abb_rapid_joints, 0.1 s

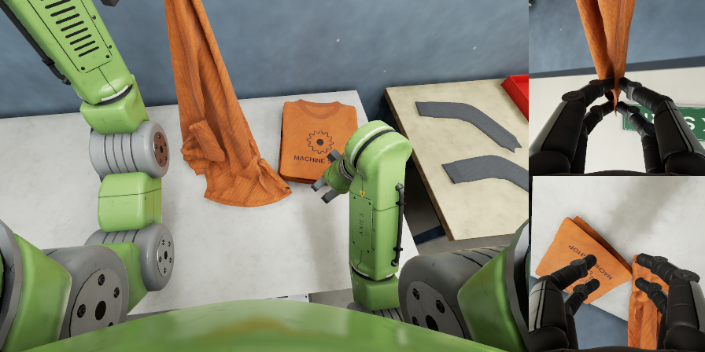R joints -6 -49 70 111 109 158 -14, 364 -175 211, 26 0 -97, -63 76 -17, 50, tips 19 -33 147, 18 33 147, -18 33 147, -18 -33 146. L joints 5 25 69 80 136 152 24, 594 165 601, 83 -24 -50, 27 96 0, 0, tips 19 8 148, 18 -8 149, -18 -10 148, -18 6 149. Torso joints 747. Base. Head 0 63. Camera 96 0 773, 45 0 -89, 0 -100 0
T_ROB_R: MoveAbsJ [-6.3,-49.3,70.1,110.7,109.2,158.1,-14.5], vmax, fine, tool0;
T_ROB_R: g_MoveTo 49.9;
T_ROB_R: Set_thumb [18.7,-32.9,146.6];
T_ROB_R: Set_index [18.4,32.9,146.6];
T_ROB_R: Set_middle [-18.4,33.1,146.5];
T_ROB_R: Set_ring [-18.4,-32.8,146.4];
T_ROB_L: MoveAbsJ [5.1,24.9,69.2,79.9,136.3,152.0,24.0], vmax, fine, tool0;
T_ROB_L: g_MoveTo 0.0;
T_ROB_L: Set_thumb [19.0,7.8,148.0];
T_ROB_L: Set_index [18.4,-8.0,148.7];
T_ROB_L: Set_middle [-18.4,-10.2,148.1];
T_ROB_L: Set_ring [-18.4,6.0,148.5];
Set_torso [746.6];
Set_base [0.0,0.0,0.0];
Set_head [0.0,63.1];

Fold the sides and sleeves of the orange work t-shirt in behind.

T_ROB_R: MoveAbsJ [-6.2,-49.3,70.0,110.8,109.2,158.1,-14.5], vmax, fine, tool0;
T_ROB_R: g_MoveTo 49.6;
T_ROB_R: Set_thumb [18.7,-32.8,146.6];
T_ROB_R: Set_index [18.4,33.7,146.3];
T_ROB_R: Set_middle [-18.4,33.4,146.3];
T_ROB_R: Set_ring [-18.4,-32.7,146.5];
T_ROB_L: MoveAbsJ [1.2,25.5,68.3,80.0,134.5,150.4,25.4], vmax, fine, tool0;
T_ROB_L: Set_thumb [18.7,-12.6,137.9];
T_ROB_L: Set_index [18.4,22.0,131.7];
T_ROB_L: Set_middle [-18.4,16.6,133.3];
T_ROB_L: Set_ring [-18.4,-22.5,131.9];
Set_base [-3.0,14.8,0.5];
